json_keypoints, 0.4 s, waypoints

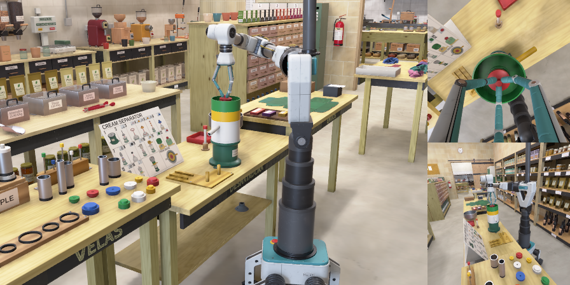R 349 -238 339, 0 0 -100, -100 -5 0, 11, tips 0 -11 199, 10 6 199, -11 7 199. Base. Camera 127 1944 773, 12 -95 -29, -99 -13 0
{"arm": {"points": [349.2, -238.7, 458.8, 364.9, -237.7, 338.8, 333.4, -239.2, 338.8], "thumb": [0.0, -11.4, 198.8], "index": [10.4, 6.3, 198.8], "middle": [-10.9, 6.8, 198.9]}, "base": [0.0, 0.0, 0.000]}

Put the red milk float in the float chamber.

{"arm": {"points": [349.7, -236.2, 451.3, 359.7, -235.7, 331.3, 339.8, -236.5, 331.3], "thumb": [0.0, -4.5, 196.8], "index": [1.5, 2.0, 195.8], "middle": [-1.8, 1.2, 195.5]}, "base": [-0.1, -0.7, 0.000]}
